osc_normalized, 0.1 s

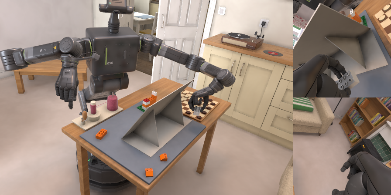R 469 -337 292, -1 0 -100, 91 -42 -1, 29, tips 15 16 124, 15 77 126, 6 43 74, -10 40 66, -21 39 59. L 535 295 156, 18 -17 -97, 71 70 1, 27, tips 15 -25 124, 24 -67 125, 7 -67 125, -9 -41 58, -21 -40 53. Base. Camera 1300 -480 785, -75 44 -49, 47 88 8

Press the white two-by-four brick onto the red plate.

[0.000, 0.000, 0.000, 0.000, 0.000, 0.000, 0.39, 0.000, 0.000, 0.000, 0.000, 0.000, 0.000, 0.000, 0.000, 0.000, 0.000, 0.000, 0.000, 0.000, 0.000, 0.000, -0.008, -0.001, 0.146, 0.002, -0.001, -0.016, 0.74, 0.000, 0.000, 0.000, 0.000, 0.000, 0.000, 0.000, 0.000, 0.000, 0.000, 0.000, 0.000, 0.000, 0.000, 0.000, 0.000, 0.000, 0.000]
